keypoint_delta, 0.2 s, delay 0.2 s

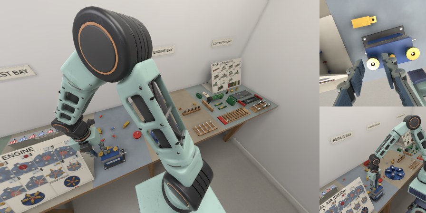R -321 579 227, 0 100 -1, 92 1 38, 37. Base. Camera 715, 0 71 70, 100 0 0

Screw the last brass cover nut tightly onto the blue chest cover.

R500477500 B500500500
